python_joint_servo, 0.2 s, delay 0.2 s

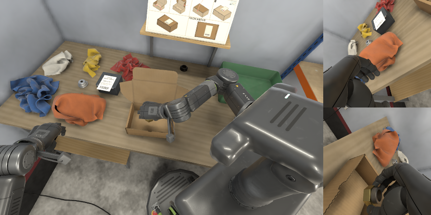R joints 91 24 -81 125 44 -85 38, 443 15 122, 36 -20 -91, 59 80 6, 34, tips 13 19 124, 22 71 126, 4 66 125, -13 61 122, -27 63 109. L joints 80 80 -56 111 83 -66 -9, 499 382 172, 18 19 -97, -82 57 -4, 56, tips 15 -11 124, 21 -82 125, 4 -82 125, -12 -83 121, -28 -85 109. Torso joints 197. Base. Camera 135 191 734, 44 -35 -83, -55 -83 6
right.servo_j([1.588, 0.414, -1.412, 2.187, 0.766, -1.483, 0.666])
right.gripper.move(0.034)
right.move_thumb(0.013, 0.019, 0.124)
right.move_index(0.022, 0.071, 0.126)
right.move_middle(0.004, 0.066, 0.125)
right.move_ring(-0.013, 0.061, 0.122)
right.move_little(-0.027, 0.063, 0.109)
left.servo_j([1.392, 1.393, -0.974, 1.930, 1.444, -1.147, -0.151])
left.gripper.move(0.056)
left.move_thumb(0.015, -0.011, 0.124)
left.move_index(0.021, -0.082, 0.125)
left.move_middle(0.004, -0.082, 0.125)
left.move_ring(-0.012, -0.083, 0.121)
left.move_little(-0.028, -0.085, 0.109)
torso.move(0.197)
base.move(0.000, 0.000, 0.000)

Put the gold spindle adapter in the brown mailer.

right.servo_j([1.465, 0.425, -1.511, 2.179, 0.587, -1.423, 0.692])
right.gripper.move(0.019)
right.move_thumb(0.014, 0.036, 0.121)
right.move_index(0.021, 0.058, 0.122)
right.move_middle(0.004, 0.064, 0.124)
left.move_thumb(0.015, -0.012, 0.124)
left.move_index(0.021, -0.081, 0.125)
left.move_middle(0.004, -0.081, 0.125)
